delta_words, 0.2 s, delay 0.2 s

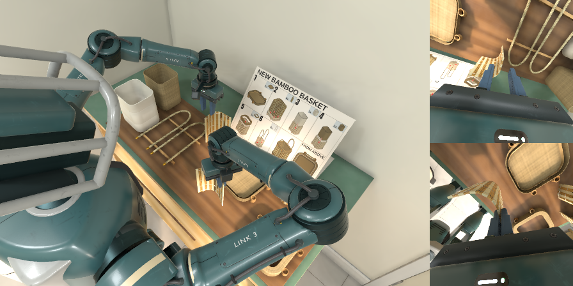R 19 727 423, 0 100 0, 95 0 32, 3. L -28 708 732, 0 100 0, -79 0 62, 31. Base. Camera 901, 0 78 63, 100 0 0

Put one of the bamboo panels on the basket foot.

R right 3 away 1 cw 1 close 3 L right 0 B500500500
